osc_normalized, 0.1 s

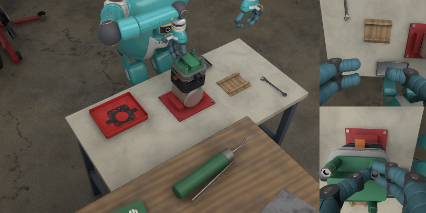R 367 -96 299, 1 0 -100, -100 -8 -1, 1, tips 0 -10 145, 12 7 146, -12 10 147. L 423 248 350, 1 0 -100, -1 -100 0, 32, tips 0 25 129, 12 -24 130, -12 -24 130. Base. Camera 1367 -857 1374, -55 37 -75, 56 83 -1

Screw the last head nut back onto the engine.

[0.000, -0.004, 0.002, 0.002, 0.004, -0.341, 1.00, 0.000, 0.016, -0.005, 0.000, 0.000, 0.000, 0.000, -0.004, -0.006, 0.000, 0.000, 0.000, 0.000, 0.000, 0.000, 0.50, 0.000, 0.000, 0.000, 0.000, 0.000, 0.000, 0.000, 0.000, 0.000, 0.000, 0.000, 0.000]
